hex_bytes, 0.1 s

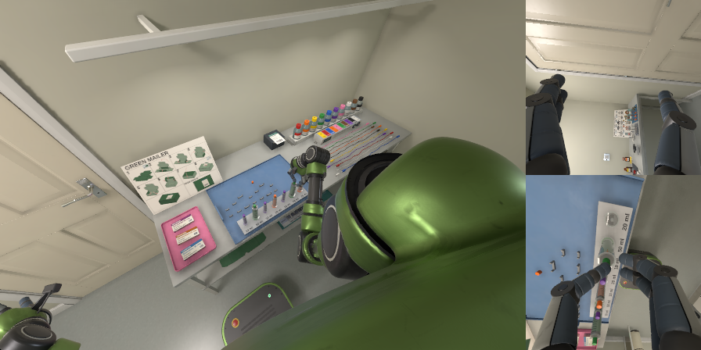R 176 729 539, 4 100 -2, 75 -5 -66, 11, tips 0 -12 143, 12 16 146, -12 16 147. L -642 512 26, -92 0 39, 0 100 0, 126, tips 0 75 145, 12 -74 147, -12 -74 147. Base. Head -33 52. Camera 900, 0 78 62, 100 0 0

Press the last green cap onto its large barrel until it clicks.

7E17A57A0800800800B408007EF8028008008008008008008047FD7FA8008008000008008008008008008008008008007FF8007FD800800
